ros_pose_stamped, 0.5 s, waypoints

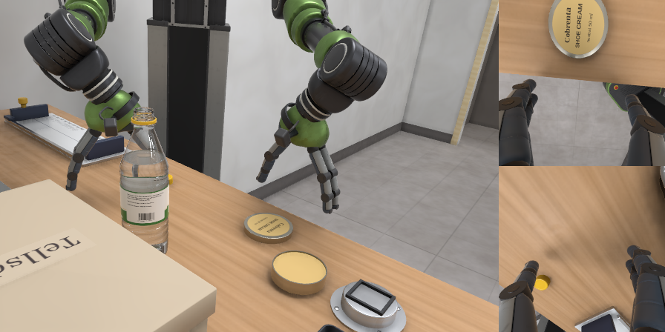R 584 -93 44, 1 1 -100, 22 -98 0, 126, tips 0 -75 146, 12 74 147, -12 74 147. L 601 221 43, 0 0 -100, -70 -71 0, 126, tips 0 75 145, 12 -74 147, -12 -74 147. Camera 1259 49 359, -92 12 -38, 9 99 8
right_pose: {position: {x: 0.5835, y: -0.0928, z: 0.0443}, orientation: {x: -0.994, y: -0.112, z: -0.005, w: 0.003}}
right_gripper: {position: 0.1261}
right_thumb: {thumb_x: 0.0000, thumb_y: -0.0748, thumb_z: 0.1456}
right_index: {index_x: 0.0115, index_y: 0.0736, index_z: 0.1468}
right_middle: {middle_x: -0.0115, middle_y: 0.0736, middle_z: 0.1468}
left_pose: {position: {x: 0.6008, y: 0.2212, z: 0.0428}, orientation: {x: -0.925, y: 0.381, z: -0.002, w: 0.001}}
left_gripper: {position: 0.1261}
left_thumb: {thumb_x: 0.0000, thumb_y: 0.0752, thumb_z: 0.1454}
left_index: {index_x: 0.0115, index_y: -0.0741, index_z: 0.1465}
left_middle: {middle_x: -0.0115, middle_y: -0.0741, middle_z: 0.1465}

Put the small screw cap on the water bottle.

right_pose: {position: {x: 0.5753, y: -0.0864, z: 0.0508}, orientation: {x: -0.991, y: -0.129, z: -0.020, w: 0.008}}
right_gripper: {position: 0.1012}
right_thumb: {thumb_x: 0.0000, thumb_y: -0.0588, thumb_z: 0.1450}
right_index: {index_x: 0.0115, index_y: 0.0572, index_z: 0.1462}
right_middle: {middle_x: -0.0115, middle_y: 0.0572, middle_z: 0.1462}
left_pose: {position: {x: 0.6052, y: 0.2069, z: 0.0530}, orientation: {x: -0.936, y: 0.347, z: -0.063, w: -0.015}}
left_gripper: {position: 0.1014}
left_thumb: {thumb_x: 0.0000, thumb_y: 0.0586, thumb_z: 0.1459}
left_index: {index_x: 0.0115, index_y: -0.0571, index_z: 0.1470}
left_middle: {middle_x: -0.0115, middle_y: -0.0571, middle_z: 0.1470}
